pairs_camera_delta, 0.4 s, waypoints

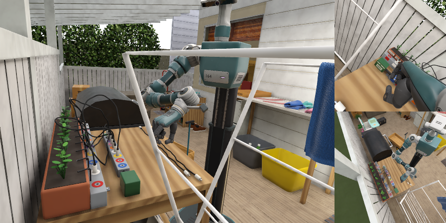R -19 125 765, -21 97 7, -72 -11 -69, 10, tips 18 29 106, 18 65 107, 6 43 74, -10 41 66, -21 39 60. Base. Camera 421, 6 -97 -25

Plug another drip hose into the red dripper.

position x=+72 y=+58 z=+20 rotation rx=-13.1 ry=+16.8 rz=-19.0 thumb thumb_x=+0 thumb_y=+0 thumb_z=+0 index index_x=+0 index_y=+0 index_z=+0 middle middle_x=+0 middle_y=+0 middle_z=+0 ring ring_x=+0 ring_y=+0 ring_z=+0 little little_x=+0 little_y=+0 little_z=+0 | base forward=+0 left=+0 turn_left=+0.0
